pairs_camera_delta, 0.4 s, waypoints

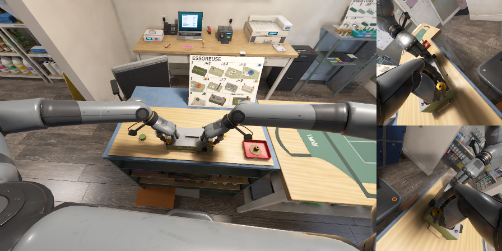R 108 82 639, 0 60 80, -100 5 -3, 17, tips 17 30 123, 25 64 124, 6 62 124, -13 41 58. L -94 71 649, 0 59 81, -99 -11 8, 17, tips 17 -29 123, 25 -64 125, 6 -61 125, -13 -41 58. Base. Head 6 53. Camera 643, 0 -60 -80

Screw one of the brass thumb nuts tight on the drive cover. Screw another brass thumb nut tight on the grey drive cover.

R: position x=-1 y=+1 z=+0 rotation rx=+0.2 ry=+15.7 rz=+20.9 grip=-15 thumb thumb_x=+2 thumb_y=+14 thumb_z=-4 index index_x=-1 index_y=-6 index_z=-2 middle middle_x=+0 middle_y=-8 middle_z=-3 ring ring_x=+0 ring_y=+1 ring_z=-1 | L: position x=-2 y=+1 z=-1 rotation rx=-0.6 ry=+15.8 rz=+21.6 grip=-15 thumb thumb_x=+1 thumb_y=-13 thumb_z=-4 index index_x=-1 index_y=+9 index_z=-3 middle middle_x=+0 middle_y=+8 middle_z=-3 ring ring_x=+0 ring_y=-1 ring_z=-1 | base forward=+0 left=+0 turn_left=+0.0
